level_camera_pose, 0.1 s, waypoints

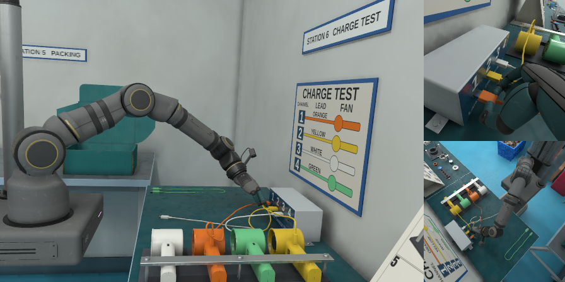R 173 316 938, 57 81 13, 15 5 -99, 5, tips 16 27 90, 15 51 92, 5 38 53. Base. Camera 356, 1 14 99, 100 -5 0
R543579484557581513515505401005t500500500i500500500m500500500 B500500500

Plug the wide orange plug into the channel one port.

R544579485557581513515505401000t500504498i501495497
